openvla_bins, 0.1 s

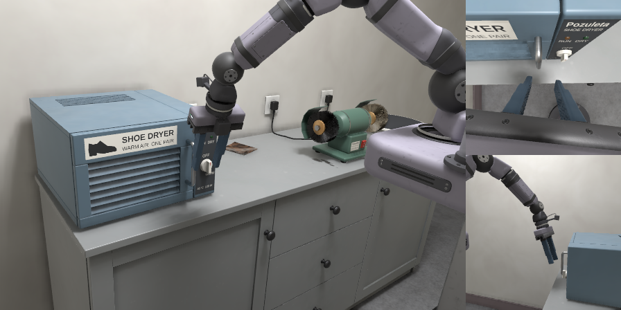R -70 21 1022, -22 77 60, 88 -11 46, 48. Camera 1331, 6 -94 -35

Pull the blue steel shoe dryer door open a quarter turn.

122 130 134 128 128 128 95
